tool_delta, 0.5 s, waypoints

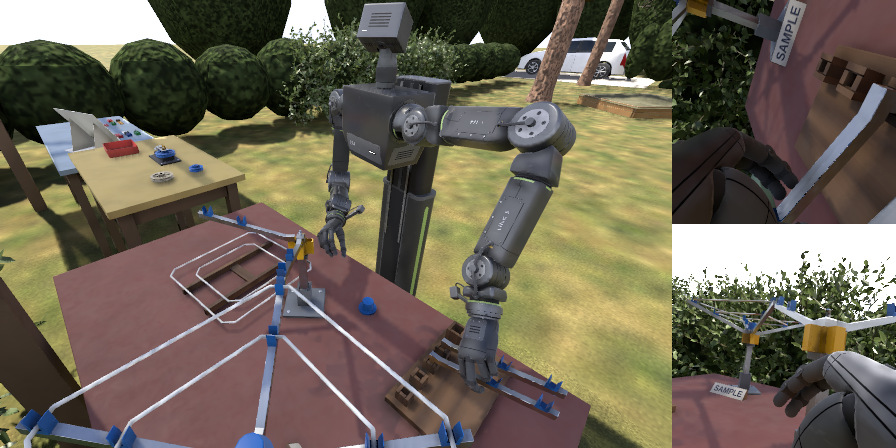R 12 524 709, 24 61 -76, -56 -55 -62, 40, tips 12 13 104, 20 65 105, 5 65 105, -8 34 56, -17 33 50. L 284 556 352, 34 87 -37, 72 1 69, 26, tips 13 -20 105, 20 -59 106, 5 -59 106, -8 -34 56, -18 -33 50. Base. Camera 641, 0 52 86, 100 -1 0

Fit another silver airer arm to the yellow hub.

R500500500500500500501t500499500i500500500m500500501r500500500l500500501 L500501501498500499487t500494500i500508500m500506500r500500500l500500500
